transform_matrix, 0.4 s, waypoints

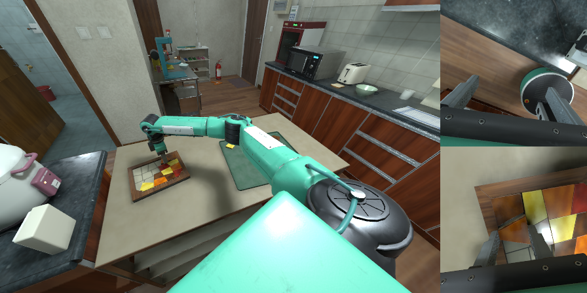R 721 -140 866, 0 0 -100, -99 11 0, 47. L 498 465 1057, 0 0 -100, 0 -100 0, 110. Base. Head -37 42. Camera 122 -49 1429, 59 -45 -67, -61 -79 0
right matrix: -0.112 -0.994 0.001 0.721 -0.994 0.112 -0.003 -0.140 0.003 -0.001 -1.000 0.866; gripper: 0.047
left matrix: 1.000 0.002 -0.001 0.498 0.002 -1.000 -0.002 0.465 -0.001 0.002 -1.000 1.057; gripper: 0.110
base: 0.000 0.000 0.000
head: -0.654 0.736

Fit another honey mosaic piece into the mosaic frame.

right matrix: -0.101 -0.995 0.003 0.722 -0.995 0.101 -0.001 -0.142 0.001 -0.003 -1.000 0.862; gripper: 0.037
left matrix: 1.000 0.002 0.000 0.498 0.002 -1.000 -0.002 0.464 0.000 0.002 -1.000 1.057
